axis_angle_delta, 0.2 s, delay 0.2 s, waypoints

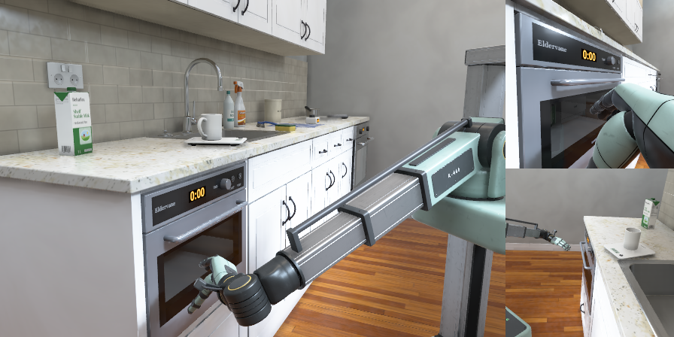R 748 -89 148, 40 -66 -64, -44 -75 49, 96, tips 15 -12 123, 21 106 124, 4 106 125, -13 107 122. Camera 930 775 579, -34 -93 -17, -94 34 0

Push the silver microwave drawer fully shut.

done
